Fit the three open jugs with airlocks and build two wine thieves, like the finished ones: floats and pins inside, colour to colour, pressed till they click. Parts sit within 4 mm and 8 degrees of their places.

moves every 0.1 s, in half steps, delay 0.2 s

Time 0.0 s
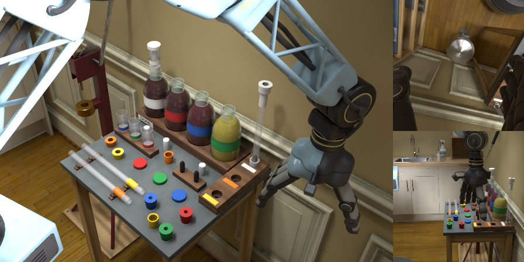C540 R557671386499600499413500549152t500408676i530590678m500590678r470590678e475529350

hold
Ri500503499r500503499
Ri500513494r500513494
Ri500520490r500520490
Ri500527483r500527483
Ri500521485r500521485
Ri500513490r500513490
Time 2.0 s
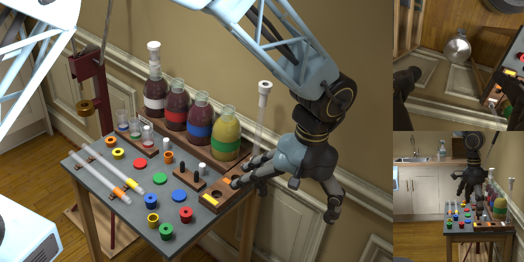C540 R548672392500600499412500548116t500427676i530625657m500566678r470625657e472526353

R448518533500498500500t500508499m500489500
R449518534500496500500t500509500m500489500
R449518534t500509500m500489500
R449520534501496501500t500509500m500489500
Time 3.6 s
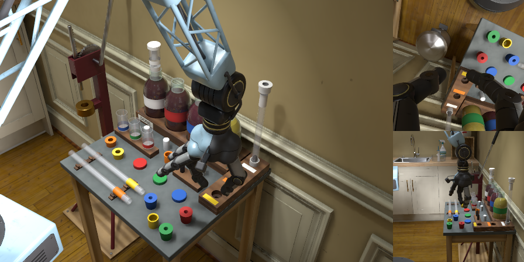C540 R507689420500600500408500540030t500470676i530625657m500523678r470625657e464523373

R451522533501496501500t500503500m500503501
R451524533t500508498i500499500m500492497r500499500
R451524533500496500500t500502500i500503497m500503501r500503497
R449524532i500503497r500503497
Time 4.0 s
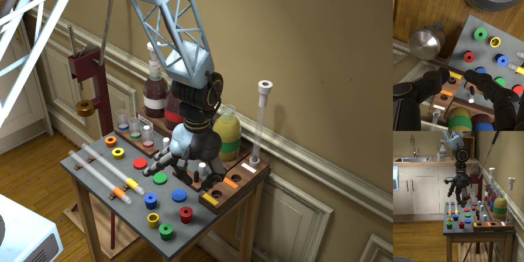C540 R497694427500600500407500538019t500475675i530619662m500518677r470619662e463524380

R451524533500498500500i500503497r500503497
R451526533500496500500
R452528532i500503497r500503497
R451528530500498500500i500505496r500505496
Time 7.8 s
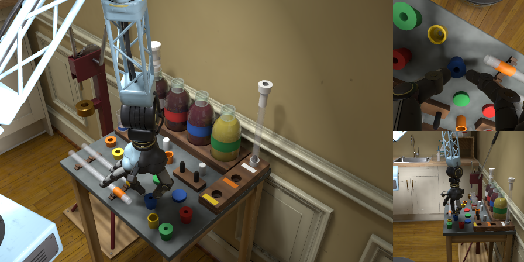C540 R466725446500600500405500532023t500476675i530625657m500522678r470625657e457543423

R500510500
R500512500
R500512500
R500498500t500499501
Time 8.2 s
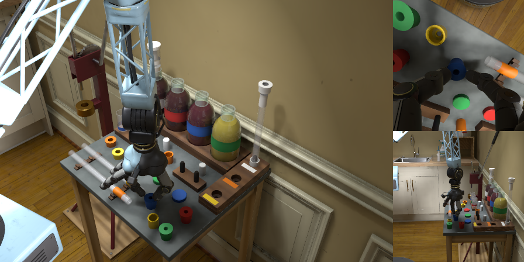C540 R466728446500600500405500532023t500476675i530625657m500522678r470625657e458545424

hold
hold
R499502499
hold
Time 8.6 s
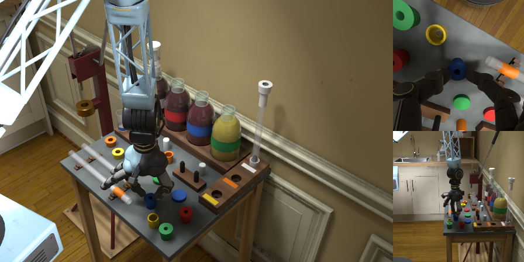C540 R466728446500600500405500532024t500475676i530625657m500522678r470625657e458545424

hold
R497500500t500502500m500498500
Rt500505500m500495500
Rm500495500
Rt500506500m500494500
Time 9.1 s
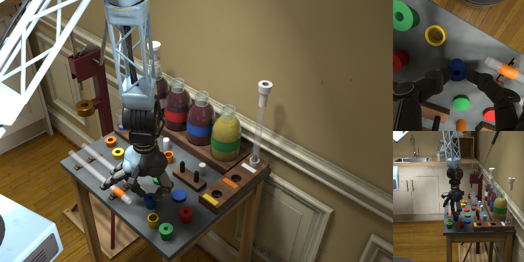C540 R466728446500600500405500532021t500476676i530625657m500521678r470625657e458545424

Rt500506500m500494500
Rt500506500m500494500
Rt500503498i500499501m500494497r500499501
R500502500t500509496i500494505m500485493r500494505
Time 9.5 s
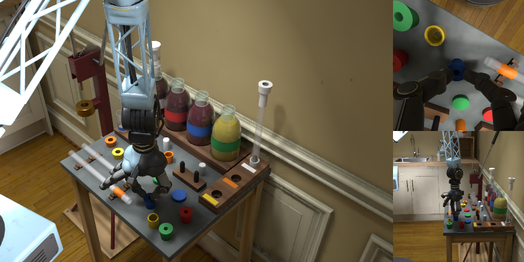C540 R466727446500600500405500532013t500481677i530625657m500517679r470625657e458545424

Rt500514493i500493506m500477489r500493506
R501496501501500499500t500515493i500492506m500476489r500492506
R503476508i500492506r500492506
R506450517i500492506r500492506
R517422539i500492505r500492505
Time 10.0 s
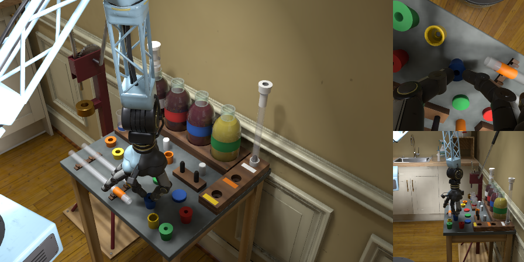C540 R466727446500600500405500532012t500481676i530617663m500516678r470617663e457543423

R526406562i500492505r500492505
R533400580i500492505r500492505
R538402587i500492505r500492505
R545408591i500492504r500492505
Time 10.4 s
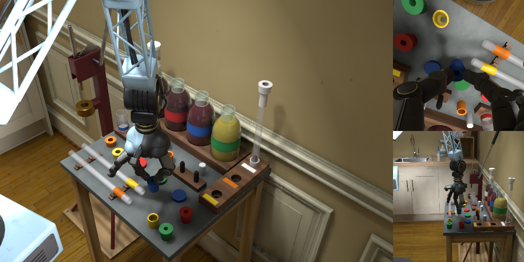C540 R470711455501600500405501532011t500481676i530607670m500516678r470607670e457534410

R549412596i500493503r500494503
R549416598
R552420598i500496502
R555426601r500498500
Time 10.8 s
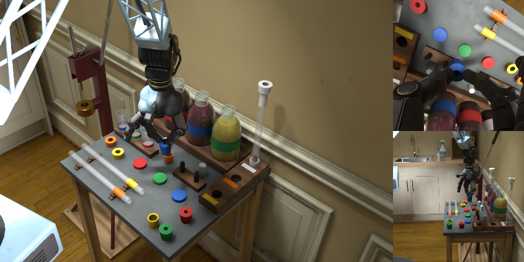C540 R479691474500600500405500532011t500481675i530597675m500516678r470598675e458531406

R556430603
R559438605
R559446603
R555464593
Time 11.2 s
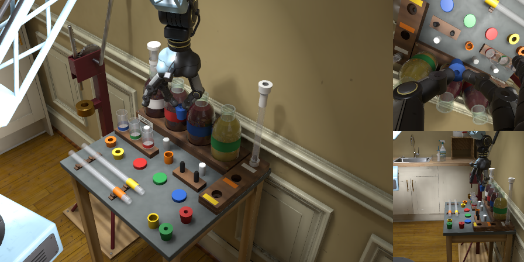C540 R491676495500600500405500532011t500482675i530594676m500516678r470595676e461536410

R546484579
R530508552
R516524527
R504520507
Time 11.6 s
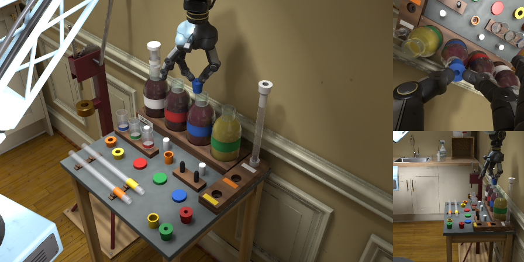C540 R502670513500600499405500532011t500481675i530594677m500516678r470595676e465546419

hold
hold
hold
hold
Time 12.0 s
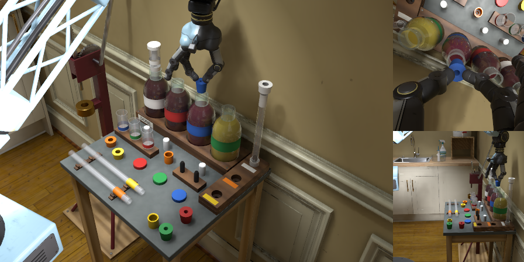C540 R503673515500600500405500533011t500481675i530594677m500516678r470595676e466548420

R501504499
R503508497
R504512496
R504512496
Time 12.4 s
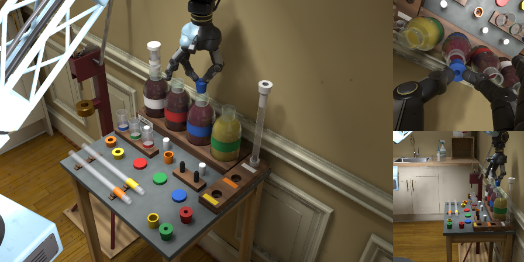C540 R503674515501600500405500533012t500481676i530594677m500516678r470595676e466548420

R503510497
R501510499
R500510500
R500512500
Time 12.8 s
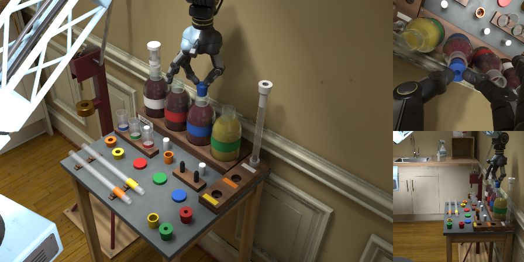C540 R503676514500600500405500533012t500481676i530594677m500516678r470595676e467549421

R500512500
R500512500
R500512500
R499512499
